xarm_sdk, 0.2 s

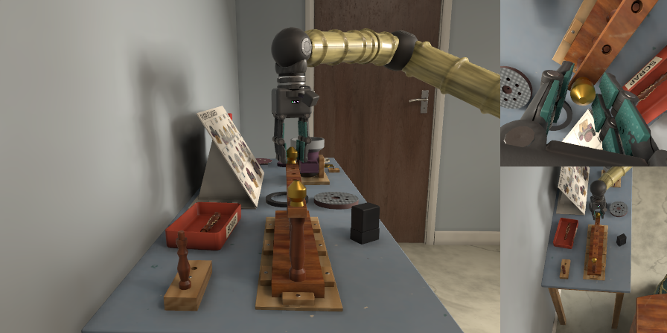R 725 -218 175, 1 0 -100, 97 26 1, 36. Camera 759 612 321, 7 -98 -21, -100 -7 -3
arm.set_servo_cartesian([724.9, -217.8, 174.6, 179.7, 0.1, 104.9])
arm.set_gripper_position(272)

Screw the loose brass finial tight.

arm.set_servo_cartesian([724.6, -218.4, 174.3, 180.2, 0.1, 131.2])
